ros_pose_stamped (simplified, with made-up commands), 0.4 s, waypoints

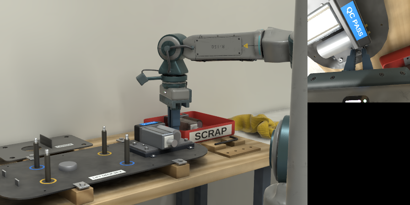R 614 -84 865, 0 0 -100, 97 -23 0, 13. Camera -496 608 1192, 85 -49 -19, -49 -87 0
pose: {position: {x: 0.6136, y: -0.0838, z: 0.8647}, orientation: {x: -0.783, y: -0.622, z: 0.001, w: 0.001}}
gripper: {position: 0.0134}

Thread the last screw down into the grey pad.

pose: {position: {x: 0.6134, y: -0.0837, z: 0.8650}, orientation: {x: -0.395, y: -0.919, z: 0.001, w: 0.000}}
